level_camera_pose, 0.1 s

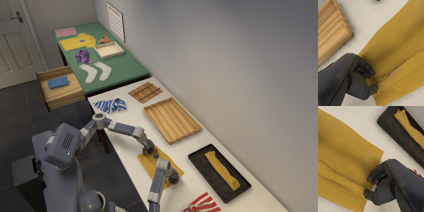R 60 1328 779, -25 96 -16, 80 29 52, 20, tips 15 29 124, 21 64 125, 4 64 125, -13 65 122, -27 66 109. L -84 1327 993, -26 95 -15, -82 -30 -49, 21, tips 15 -29 124, 21 -65 125, 4 -64 125, -12 -65 122, -28 -67 109. Base. Camera 2159, 0 66 75, 100 0 0
R515832445475596484580529552020t500500500i500500500m500500500r500500500l500500500 L479832498474595485418470451021t500500500i500500500m500500500r500500500l500500500 B500500500

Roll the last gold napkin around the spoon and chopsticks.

R516830445478597486581526553020t499500500i500500501 L480830499478596486417474450021m500499500
